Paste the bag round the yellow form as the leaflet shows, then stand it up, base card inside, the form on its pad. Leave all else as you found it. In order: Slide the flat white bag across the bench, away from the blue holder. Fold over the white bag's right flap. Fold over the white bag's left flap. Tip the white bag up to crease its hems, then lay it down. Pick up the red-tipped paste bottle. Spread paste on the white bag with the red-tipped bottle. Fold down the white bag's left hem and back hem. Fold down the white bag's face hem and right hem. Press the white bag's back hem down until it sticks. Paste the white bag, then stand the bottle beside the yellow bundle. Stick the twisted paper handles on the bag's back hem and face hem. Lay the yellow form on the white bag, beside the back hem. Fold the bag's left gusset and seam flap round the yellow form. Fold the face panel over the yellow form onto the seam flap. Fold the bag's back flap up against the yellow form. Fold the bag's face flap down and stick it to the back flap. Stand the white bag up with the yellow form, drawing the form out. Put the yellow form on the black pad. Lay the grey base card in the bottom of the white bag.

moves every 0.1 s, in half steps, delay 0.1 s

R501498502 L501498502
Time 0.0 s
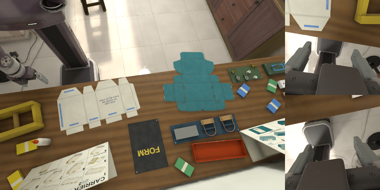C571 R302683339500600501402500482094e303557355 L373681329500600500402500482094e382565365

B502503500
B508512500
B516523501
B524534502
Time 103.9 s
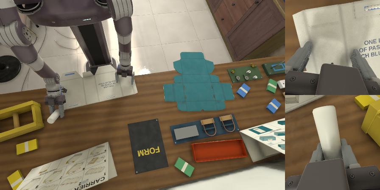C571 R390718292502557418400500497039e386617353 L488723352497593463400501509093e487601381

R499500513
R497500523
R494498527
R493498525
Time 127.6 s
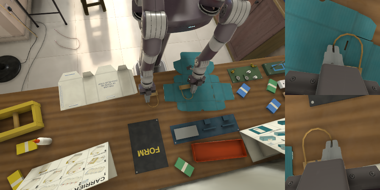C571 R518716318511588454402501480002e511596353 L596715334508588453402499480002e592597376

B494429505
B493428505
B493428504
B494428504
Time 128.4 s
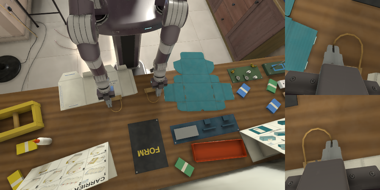C571 R459716309512588454403501477002e451596344 L536715327510588453403499477002e532597369

B494435504
B494439504
B495443504
B495447503
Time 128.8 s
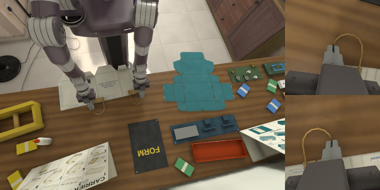C571 R433716305513588454403501476002e425596340 L511715324511588454403499476002e505597366

B496451503
B496456503
B496461502
B497467502
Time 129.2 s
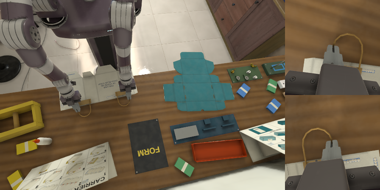C571 R415716301513588454403501475002e407596336 L492715321511588454403499475002e486597363

B498473502
B498479501
B498485501
B499491501
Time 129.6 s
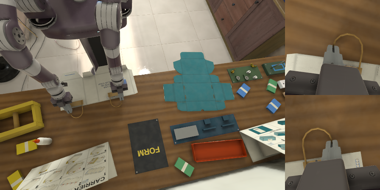C571 R406716300513588454403501474002e397596334 L483715319511588454403499475002e477597362

hold
hold
R491514499499500498500 L489514496
R480528498498498496500 L477526488
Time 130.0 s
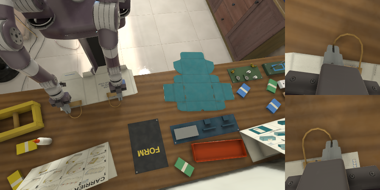C571 R405717300514588454403502474002e395597334 L482717319511588454403499475002e475598361

R477530497 L475526487
R482524499499498498500 L480522489
R493518503 L489518496500500500500
R499512503 L498514501
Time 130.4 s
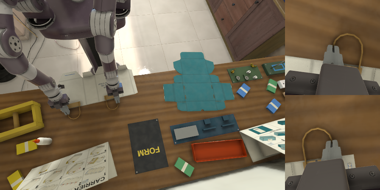C571 R401723299516587454404504473002e391603332 L477722316511588454403499475002e472604359

R502506504 L502508504
hold
hold
R501502502502500499516 L501500502500500500516
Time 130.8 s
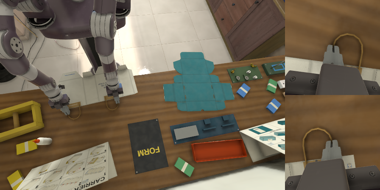C571 R401724299516587454404503473002e391604332 L477723316511588454403499475002e472605359

hold
hold
hold
hold
hold
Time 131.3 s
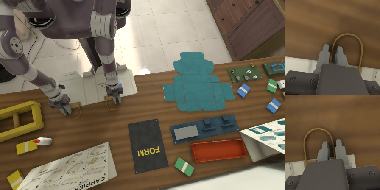C571 R401724299516587454404504473018e391604332 L477723317511588454403499475018e472605359

R501494502 L501494502
R501482502 L499482503
R509478516498500501500 L487476510
R520484537497502503500 L467482521497498499500
R529492546495502504500 L457492527495498498500
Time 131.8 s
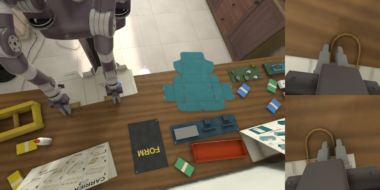C571 R402721301516587454404503473018e394601334 L475720318511588454403499474018e469601360

R531500546495500504500 L457500527497500497500
R523508534 L467508519497500499500
R512516517 L484518509
R502520506 L495522504
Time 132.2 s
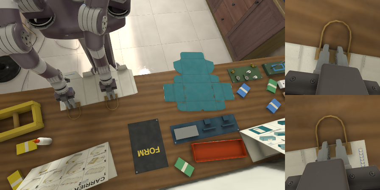C571 R408722309513587452404500474018e401603336 L467721323513587452403500474018e462603362

R501518502 L500518500
R501518502 L500518500500500500500
hold
hold
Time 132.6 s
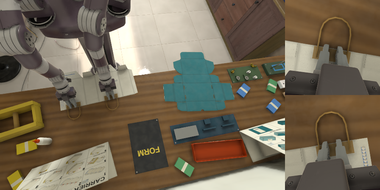C571 R408723310513586450404500474018e400604336 L466722323513586450404500474018e461605362

hold
hold
hold
hold
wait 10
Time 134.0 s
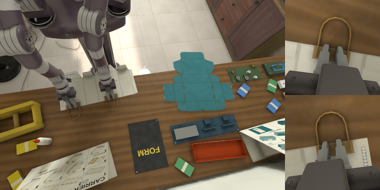C571 R408723310513586450404500474018e400604336 L466722323513586451404500473018e461605362

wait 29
R501472502503500501538 L507476501503500501482
R498426501 L515438504502500504500
R489398494501500502500 L535434507490496522500
R472402495502502506500 L556458519481494541500
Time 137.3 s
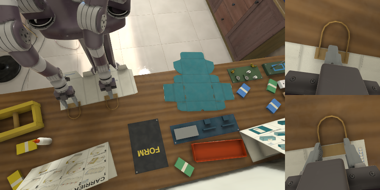C571 R407713309513587452404500474056e399591338 L469714322511586450404497473000e467595365

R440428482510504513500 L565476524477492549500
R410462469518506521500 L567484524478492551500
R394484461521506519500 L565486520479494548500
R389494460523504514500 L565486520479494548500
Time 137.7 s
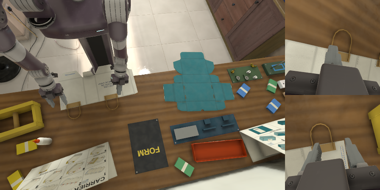C571 R393700304503591459403492476056e389578340 L484709327485576437413460471000e494597370

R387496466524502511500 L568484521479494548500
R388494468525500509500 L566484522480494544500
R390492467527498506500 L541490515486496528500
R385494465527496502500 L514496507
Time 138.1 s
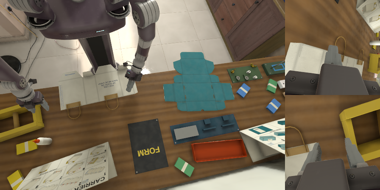C571 R370699297496597477404490475056e375579335 L498706332466559427433430476000e517604377

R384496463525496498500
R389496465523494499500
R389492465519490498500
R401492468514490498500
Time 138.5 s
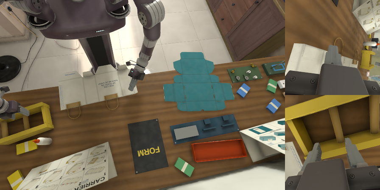C571 R346699288499600495405497469056e361588332 L498706332465557426434429476000e517604377

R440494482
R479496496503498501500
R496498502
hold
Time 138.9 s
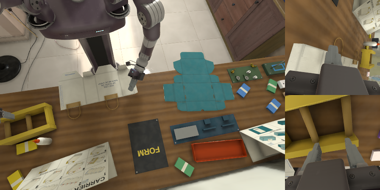C571 R335698285500600501406501465056e357593331 L498706332465557426434429476000e517604377

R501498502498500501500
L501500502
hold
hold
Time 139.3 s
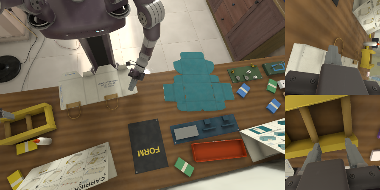C571 R335698285500600500406500465056e357592331 L499706332465557426434429476000e517604377

hold
R535510496
R572524491500498500500
R583532490
R575534492
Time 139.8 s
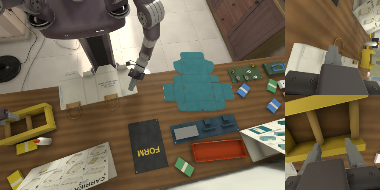C571 R345702283500600500407500464056e363594328 L498706332465557426434429476000e517604377

R548538495
R519540498
R503542501
R501544502
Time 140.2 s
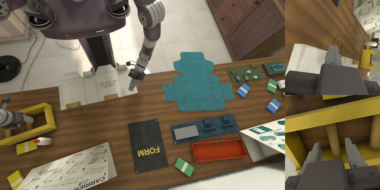C571 R354711282500600500407500464056e367601325 L499706332465557426434429476000e517604377

R501544502
R501540502
R499522503
R499506503
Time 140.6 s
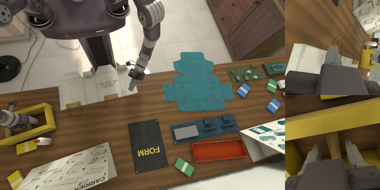C571 R354720282500600501407500464056e366609325 L499706332465557426434429476000e517604377

hold
hold
R501498502500498500460
R501498502500498500460
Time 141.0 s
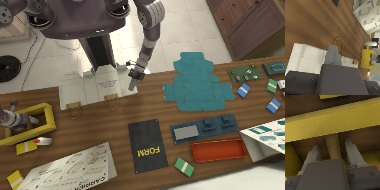C571 R353720282500600500407500464056e366609325 L499706332465557426434429476000e517604377

R501498502500500500460
R501498502500502500490
R501498502500500500490
R501498502500500500490
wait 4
R500462511
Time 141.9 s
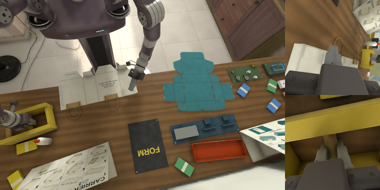C571 R354720282500600500407500464023e366609325 L499706332465557426434429476000e517604377

R505432522500498500500
R528432536500486500500
R557452552500472500500
R577472558500464500500
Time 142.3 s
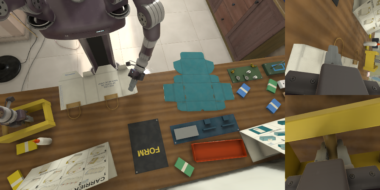C571 R358710287500600500410500457023e370594327 L498706332465557426434429476000e517604377

R588486562502462499500
R590494562502460499500
R590494557500460500500
R596496552500458500500
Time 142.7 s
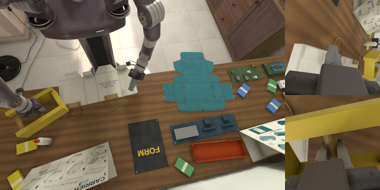C571 R376708300500600499427499432023e382586330 L499706332465557426434429476000e517604377

R600496544502458499500
R602498530502458499500
R606498518500460500500
R607500506500460500500
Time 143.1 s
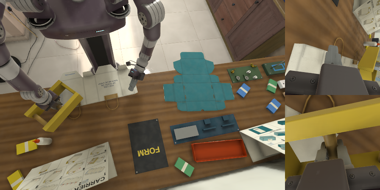C571 R398708307499600500451499413023e398585332 L499706332465557426434429476000e517604377

R608500497499462498500
R609500490499462498500
R607500486499462498500
R607500485499462498500
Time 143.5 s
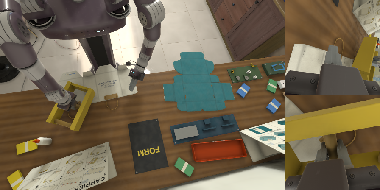C571 R421710306499600500478500402023e413589333 L499706332465557426434429476000e517604377

R607502486499464498500
R605502485499464498500
R607500485499462498500
R607500485499462498500
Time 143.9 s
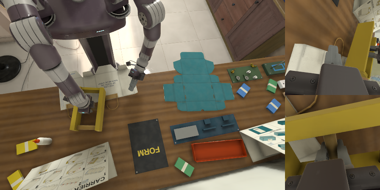C571 R443711302499600500506500400023e426596335 L499706332465557426434429476000e517604377

R600500485499466498500
R561496491497480499500
R523494497497492499500
hold
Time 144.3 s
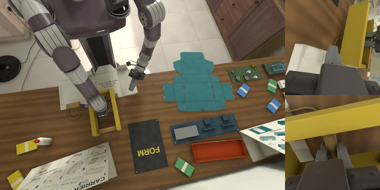C571 R460712299499600500526500403023e433602337 L499706332465557426434429476000e517604377

hold
hold
hold
R498494501
